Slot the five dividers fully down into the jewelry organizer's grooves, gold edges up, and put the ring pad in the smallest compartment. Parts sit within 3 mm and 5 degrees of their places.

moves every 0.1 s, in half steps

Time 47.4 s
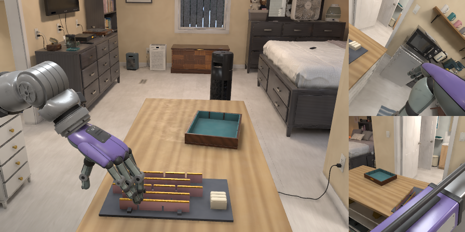C521 R473595386500600500597500475093t515490622i521603619m504605623r487605619l472601598e425552401

R497498500
B500502500
B501508500
B503517500
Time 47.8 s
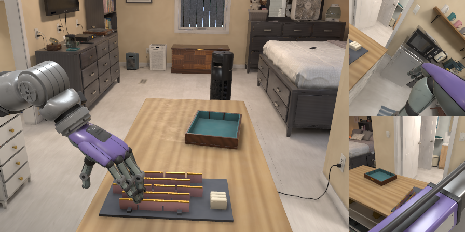C521 R474595387500600500597500475093t515490622i521603619m504605623r487605619l472601598e425552402

B505527500
B506535500
B507543500
R500498503 B508550500
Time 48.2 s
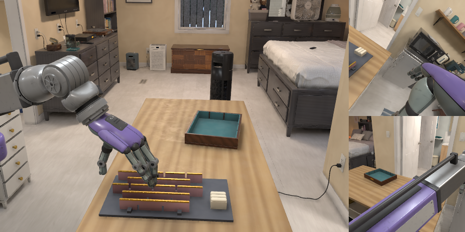C521 R480595402500600500597500475093t515490622i521603619m504605623r487605619l472601598e431552414

B509556500
B510562500
B511566501
B512571501
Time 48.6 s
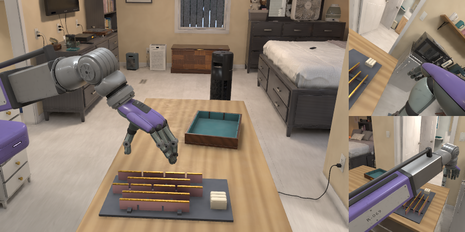C521 R491595427500600500597500475093t515490622i521603619m504605623r487605619l472601598e441552438

B512571500
B512572500
B512573500
B512571500
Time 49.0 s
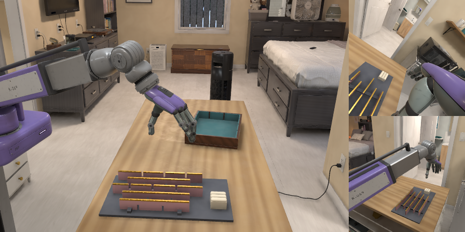C521 R504595455500600500597500475093t515490622i521603619m504605623r487605619l472601598e453552466

B511568500
B510565500
B510561500
B509554501
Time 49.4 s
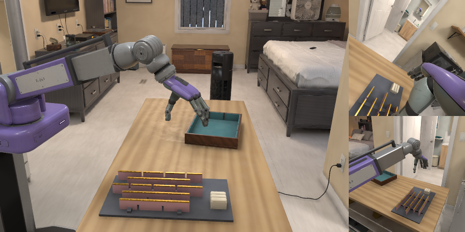C521 R515595480500600500597500475093t515490622i521603619m504605623r487605619l472601598e464552491

B508548501
B507541500
B506533500
B504524500
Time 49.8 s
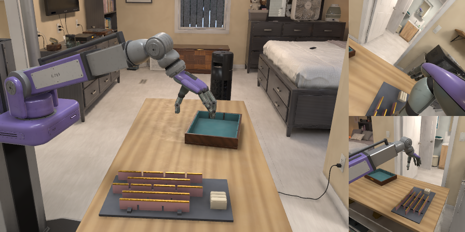C521 R521595494500600500597500475093t515490622i521603619m504605623r487605619l472601598e472552507

B502516500
hold
hold
hold
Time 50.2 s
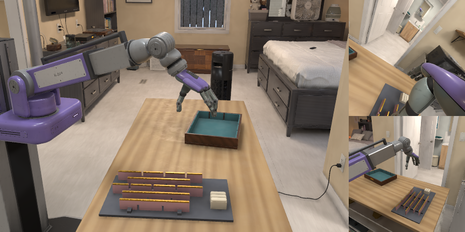C521 R522595497500600500597500475093t515490622i521603619m504605623r487605619l472601598e473552511

hold
hold
R497494500
R497482500e500482500
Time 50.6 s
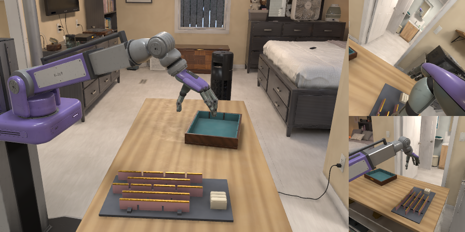C521 R522594497500600500597500475093t515490622i521603619m504605623r487605619l472601598e473552511

R499464498e500464500
R499446498e502448499
R497440500e500442500
R497440500e500442500
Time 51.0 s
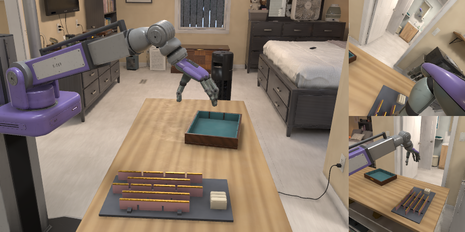C521 R522585496500600500597500475093t515490622i521603619m504605623r487605619l472601598e473543511

R498448501e500450500
R500464500e501464502
R498480501e500482500
hold
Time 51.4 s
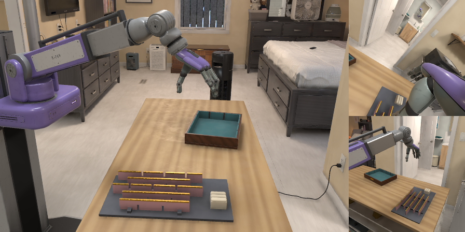C521 R522579497500600500597500475093t515490622i521603619m504605623r487605619l472601598e473536511

hold
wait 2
Ri501500500r500493502l500498501
Ri502500500m501500500r500464501l501481507
Ri502500500m502500500r501442485l504457503
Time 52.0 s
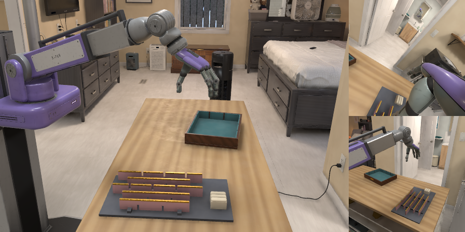C521 R522579497500600500597500475093t515490622i523603619m505605623r487582623l472589604e473536511

Rm502500500r503440464l509440482
Rr504463462l509453467
Rr503485473
Rl502495488
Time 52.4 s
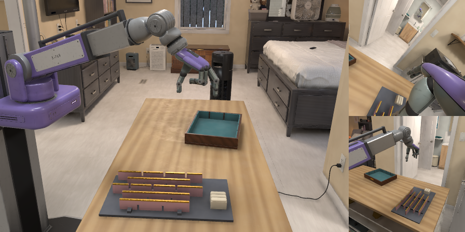C521 R522579497500600500597500475093t515490622i523603619m506605623r491532582l481534575e473536511

Rr500499495l502498494
R496508498500502500500t500504500i500497501m500496500r500500497
R493522497500506500500t500507500i500494502m500493500
R487542499500514500500t500510500i500491503m500490500
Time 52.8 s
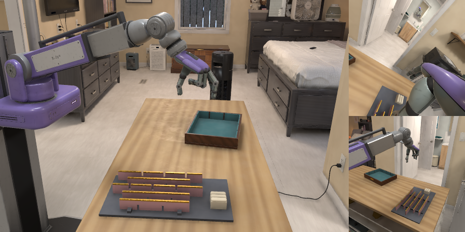C521 R521581496500600500596500473089t515495622i523599621m506600623r491532578l482532571e473537511

R483560500500520500500t500511500i500492502m500489500
R479580498500526500500t500511500i500491502m500489500
R473598497500530500500t500511500i500491501m500489500
R469606498500536500500t500510500i500490501m500489500
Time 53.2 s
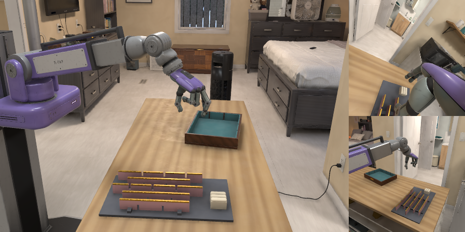C521 R518595496500600500591500459066t515507622i523589623m506587623r491532578l482532571e470550515

R466610497500540500500t500507500i500490500m500489500
R465604495498542501500t500505500i500489500m500489500
R465598495498542501500t500505500i500489500m500489500
R466586497498542501500t500506500i500489500m500489500
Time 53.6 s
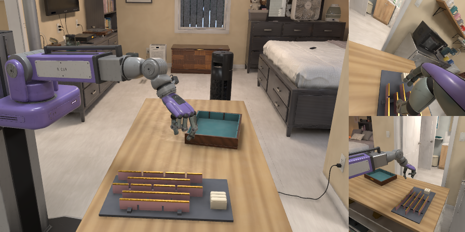C521 R511617495500600500575501434041t515517622i523574623m506572623r491532578l482532571e466566521

R466578497500542500500t500507500i500490500m500495500
R466568497499542498500t500507500i500494500m500495500
R466556497499542498500t500508500i500495500m500496500
R466544497498542501500t500509500
